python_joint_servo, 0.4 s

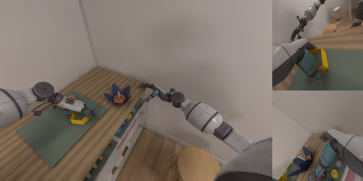R joints 21 45 -11 95 118 -24 9, 701 -311 875, 30 94 -18, 95 -32 -6, 119, tips 21 -27 144, 30 143 145, 6 144 146. L joints 98 43 -97 89 118 -57 -75, 675 114 858, 2 -2 -100, 28 96 -1, 100, tips 20 -1 153, 34 -124 156, 8 -119 155. Torso joints 494. Base. Head -24 44. Camera 182 -33 1465, 66 -29 -70, -41 -91 0
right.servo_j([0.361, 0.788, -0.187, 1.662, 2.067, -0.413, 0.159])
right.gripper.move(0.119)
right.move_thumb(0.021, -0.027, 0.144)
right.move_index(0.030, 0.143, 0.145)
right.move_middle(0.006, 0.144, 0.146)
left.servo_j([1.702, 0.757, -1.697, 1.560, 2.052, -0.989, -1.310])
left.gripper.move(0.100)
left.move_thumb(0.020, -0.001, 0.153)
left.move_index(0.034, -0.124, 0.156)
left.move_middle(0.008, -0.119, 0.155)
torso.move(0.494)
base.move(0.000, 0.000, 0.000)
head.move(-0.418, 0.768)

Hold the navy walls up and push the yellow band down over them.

right.move_thumb(0.022, -0.027, 0.144)
right.move_index(0.030, 0.143, 0.146)
left.servo_j([1.692, 0.754, -1.697, 1.554, 2.047, -0.985, -1.315])
left.gripper.move(0.102)
left.move_thumb(0.020, 0.001, 0.153)
left.move_middle(0.008, -0.120, 0.155)
head.move(-0.417, 0.767)
